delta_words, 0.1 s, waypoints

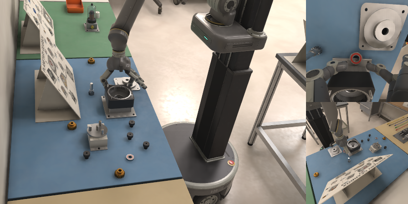R -46 999 1430, 6 99 -9, 96 -3 26, 47, tips 0 -36 158, 30 125 157, 0 34 160, -30 125 157. Base. Camera 1044, 7 59 80, 99 -12 0

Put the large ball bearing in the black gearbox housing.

R left 5 down 10 tipaway 2 tipleft 1 close 6t500503500i500496503m500494498r500497503
